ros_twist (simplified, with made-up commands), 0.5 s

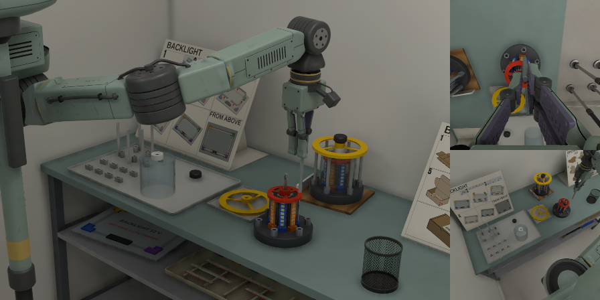R 630 -431 234, 0 0 -100, -100 4 1, 7. Camera -604 -1301 827, 70 61 -37, 67 -75 2

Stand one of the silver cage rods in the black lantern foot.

twist: {linear: {x: 0.002, y: -0.003, z: -0.018}, angular: {x: 0.00, y: 0.00, z: 0.00}}
gripper: {position: 0.000}
